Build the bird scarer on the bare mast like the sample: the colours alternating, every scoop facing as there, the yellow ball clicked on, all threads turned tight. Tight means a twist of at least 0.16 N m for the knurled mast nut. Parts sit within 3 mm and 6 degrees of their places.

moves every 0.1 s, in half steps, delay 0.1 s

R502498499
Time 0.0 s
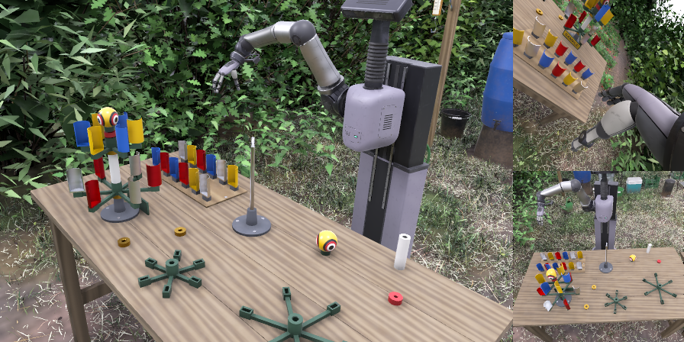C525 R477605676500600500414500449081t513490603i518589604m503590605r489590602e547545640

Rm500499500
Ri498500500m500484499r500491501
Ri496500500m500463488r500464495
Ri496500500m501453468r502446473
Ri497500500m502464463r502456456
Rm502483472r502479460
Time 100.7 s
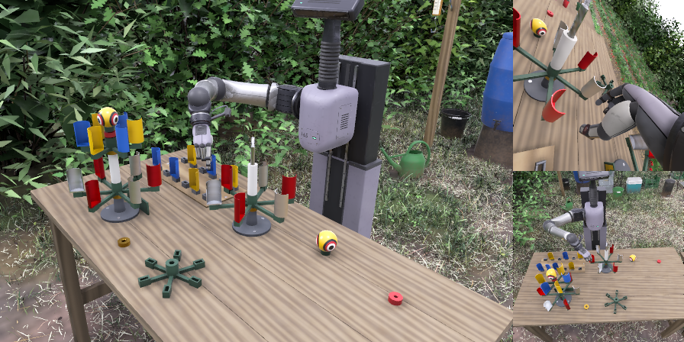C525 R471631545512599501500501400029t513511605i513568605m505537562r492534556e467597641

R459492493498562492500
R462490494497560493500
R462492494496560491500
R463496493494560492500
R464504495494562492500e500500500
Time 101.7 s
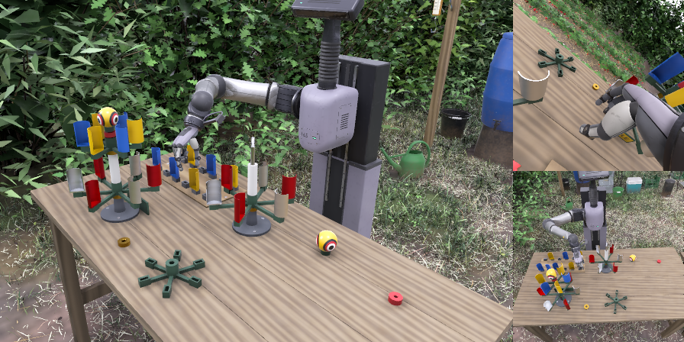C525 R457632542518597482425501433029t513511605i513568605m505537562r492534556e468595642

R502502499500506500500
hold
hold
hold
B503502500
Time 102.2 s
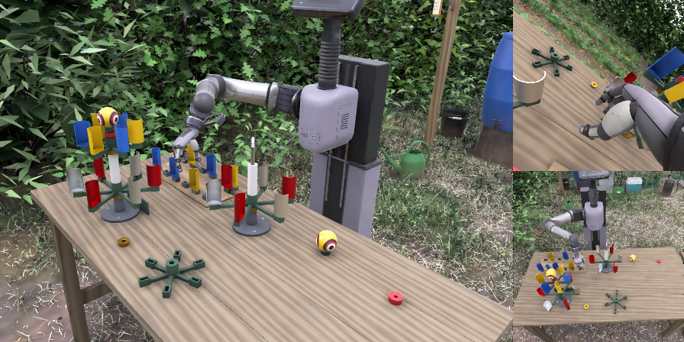C525 R457633542517597481423501437029t513511605i513568605m505537562r492534556e468595642

B513508499
B527515499
B539522498
B547526498
B550529498
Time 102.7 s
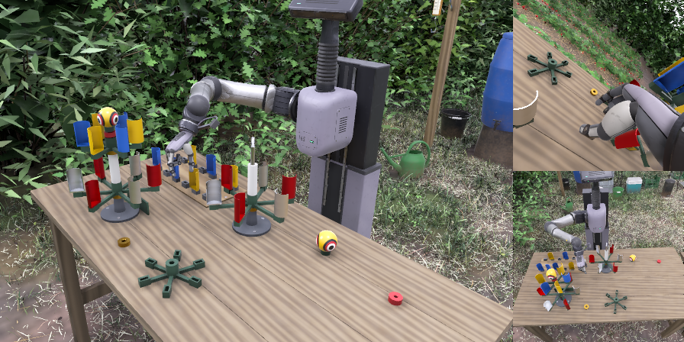C525 R453633530517597481422501437029t513511605i513568605m505537562r492534556e464594631

B549528498
B543524498
B533518499
B520511499
hold
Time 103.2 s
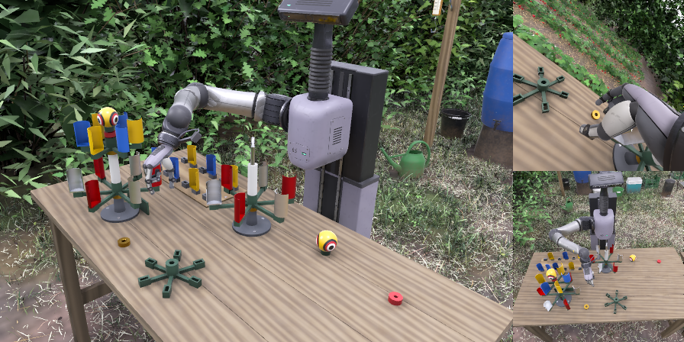C525 R444634505517597481422501437029t513511605i513568605m505537562r492534556e456595606

hold
hold
hold
hold
hold
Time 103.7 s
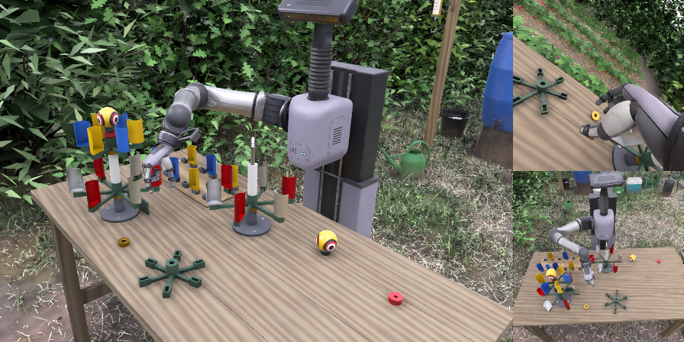C525 R444633506517597481422501437029t513511605i513568605m505537562r492534556e456595605

hold
R493502499497510499500
R482508495497520499500
R471516490495536498500
R466522485494548496500
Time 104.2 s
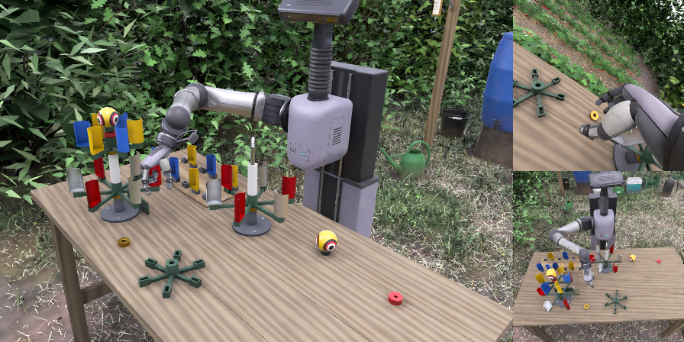C525 R442634505516596478418501443029t513511605i513568605m505537562r492534556e455595604

R465526479492556497500
R468530475492560497500
R473532471490560498500e501512446
R477534471488562499500e503516441
R481536469489562501500e505520433
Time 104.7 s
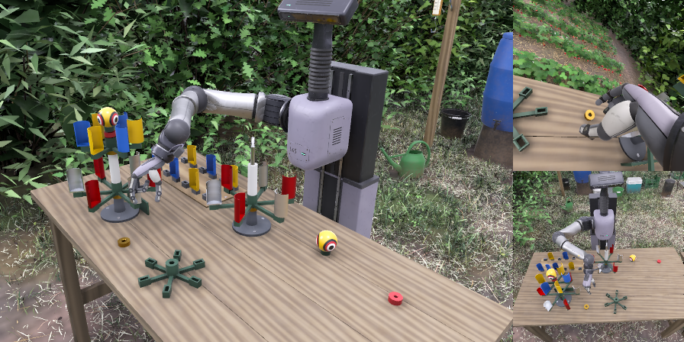C525 R434640500507594468402501481029t513511605i513568605m505537562r492534556e455595596

R484536468490562503500e510520424
R484536468490560503500e514522422
R482538473490560503500
R477538484491560504500
R471540496491560504500
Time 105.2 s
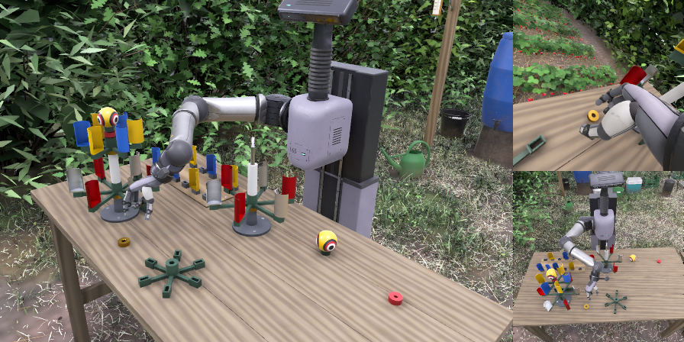C525 R429649493490592461404501527029t513511605i513568605m505537562r492534556e457600581

R469534509492560506500
R469532519492560506500
R470528526493560508500
R471530527493560508500e519532462
R475534526495552507500
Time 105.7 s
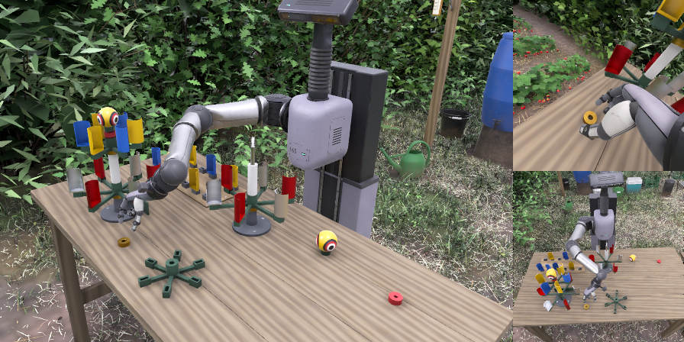C525 R421656496469589465425500566029t513511605i513568605m505537562r492534556e461604570

R478540524495542504500
R484538517497524504500
R492530511499512503500
R497518504
R501506502
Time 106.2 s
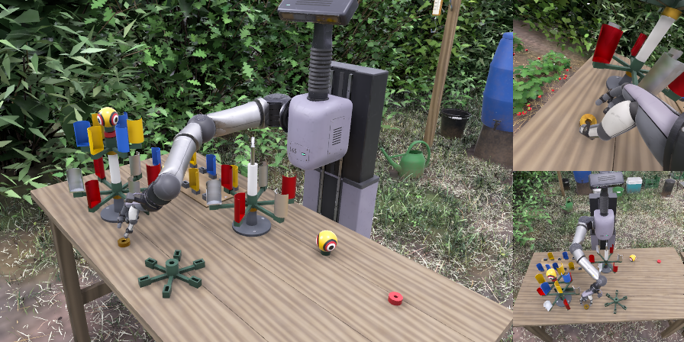C525 R417664500459587472443500582029t513511605i513568605m505537562r492534556e464611565

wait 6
R503496501
hold
hold
hold
R502510499
R502520499
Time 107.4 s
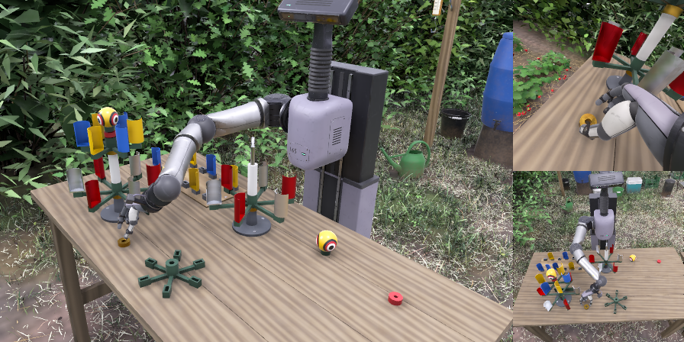C525 R416665500459587472443500582029t513511605i513568605m505537562r492534556e464611565

R503534501
R501538502t500505500i500496500
R501534502i500495500
R502522499t500505500i500495500
R503510501t500505500i500495500
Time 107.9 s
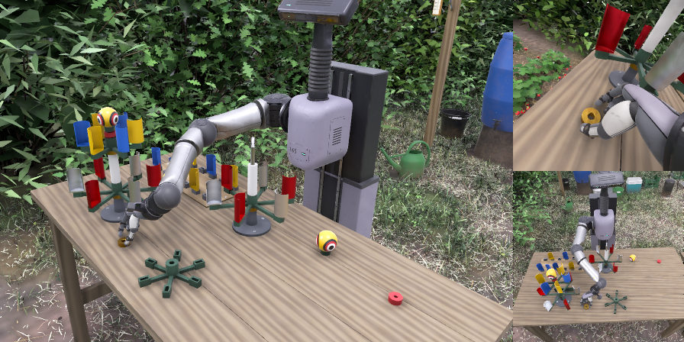C525 R416671500459587472443500582024t513514605i513565605m505537562r492534556e466614563

R503504501i500495500
Rt500504500i500495500
Rt500499500i500497500
Rt500508498i501493498m500500499r500500499
R502496499t501516496i502485496m500500497r500500497
R504482498500498500500t501522494i502480494
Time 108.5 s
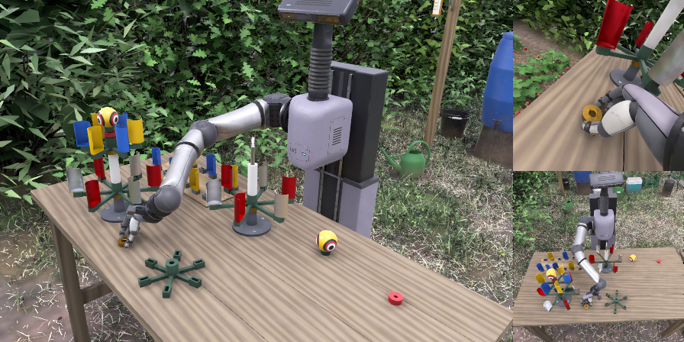C525 R416673501459587472443500582018t513517605i513560605m505537562r492534555e466615563

R508462498498492501500m500500497e485486516
R527444491498476501500t502521494i503480494m500500497r500500498e475474536
R550432485500458500500r500500498
R571428477500444500500m500500497r500500498
R582430472500438500500
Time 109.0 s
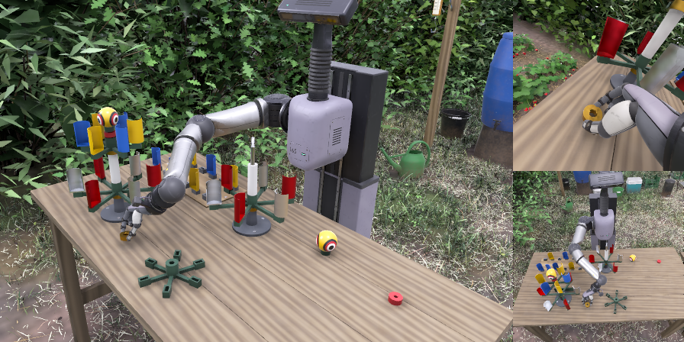C525 R420665499463587467434500575016t513519604i514559605m505537557r492534552e462611568

R585432470500436500500m500500498r500500498
R587434469500434500500m500500498e485464538
R587434469500434500500e488468539
R587436469500434500500m500501498r500501498e491474531
R588434471500434500500
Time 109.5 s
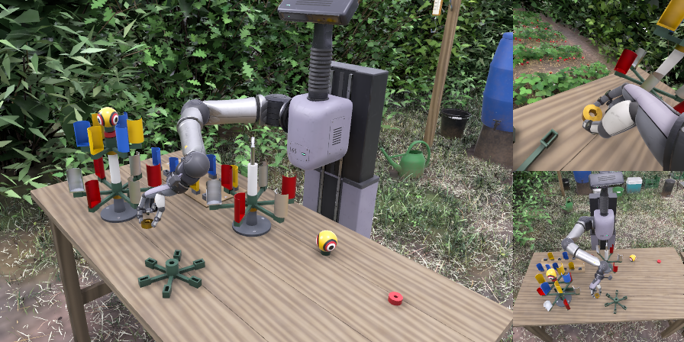C525 R438651492482587453407500536016t513519604i514559605m505537554r492534549e458602578

R589432473500434500500
R588432480500436500500
R587430487500436500500t503521494r500501499
R585426497500436500500e497474535
R585424506500434500500e497478539
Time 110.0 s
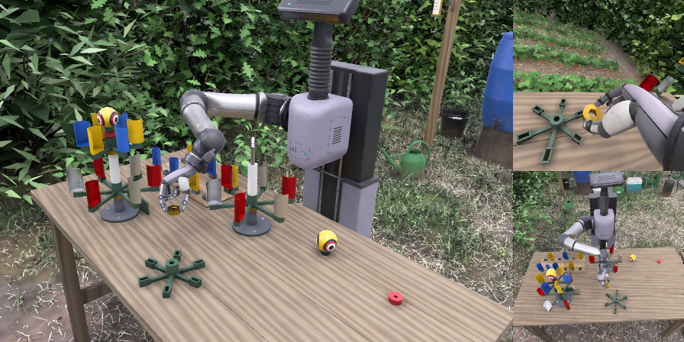C525 R458637487506587450401500488016t513519604i514559605m505538553r492535547e457595584

R583424515500434500500
R580424523500434500500
R576424532500434500500
R571424541500434500500
R567426552502434499500e498494552
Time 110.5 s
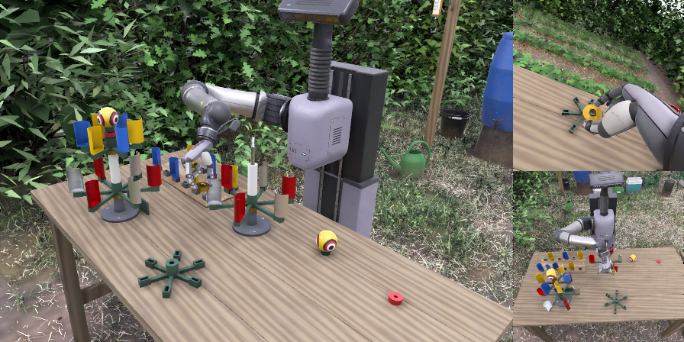C525 R476621490529587459418500442016t513519604i514559605m505538553r492536547e457589593

R562426559502436499500
R558428565502434499500t504521494
R554432570500434500500
R554434574499434498500
R553438577501434497500e500510527
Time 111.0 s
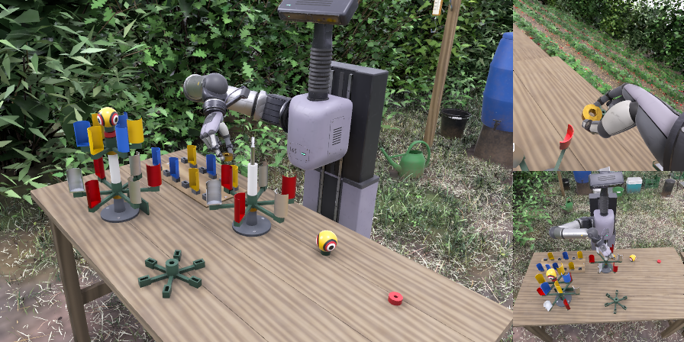C525 R489605504544587478455500411016t514519604i514559605m505538553r492536547e457588604

R555442578502434499500e499510516
R555452578502434499500e498512510
R553474572502440499500
R545496565502446499500
R530516543502460499500
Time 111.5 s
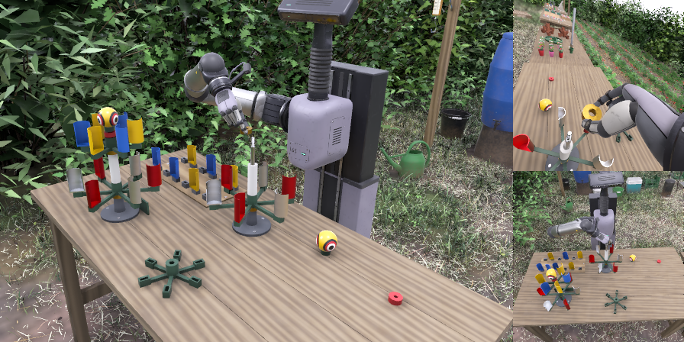C525 R501594521550587500501499400016t515519604i514559605m505538553r492536547e457590608

R518524523502472499500
R508518507
R504510500
R502502499500498500500
hold
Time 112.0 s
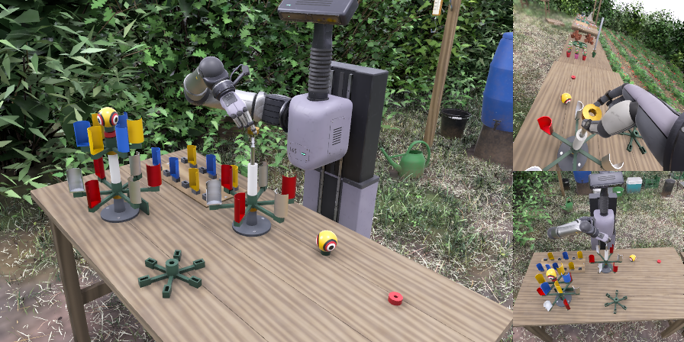C525 R505597528549586511521500402016t515519604i514559605m505538553r492536547e456592609

hold
R502508499499500503500
R502520499498500505500
R502532499
R502538499
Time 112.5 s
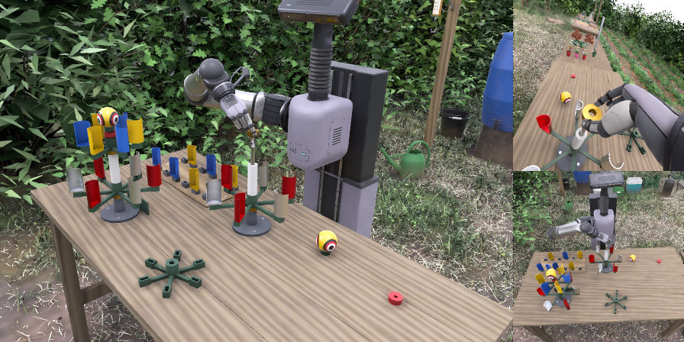C525 R505599527548587510522499402016t515519604i514559605m505538553r492536547e456593610

R502542499501500502500
R504544498
R504550498e498524510
R502558499e499528512
R502566499e500528513
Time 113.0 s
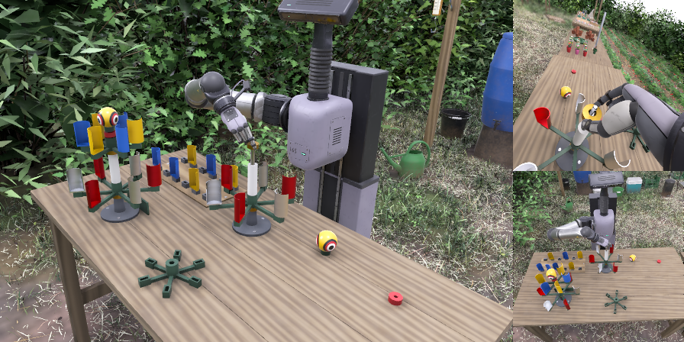C525 R505609527547588510522500402016t515519604i514559605m505538553r492536547e456596612

R502568499t501516496i501484496e501526515
R502554499t500505499i500495499e501522511
R502534499t500499500i500501500
R502516499t500498500i501502500
Rt500497500i501503500
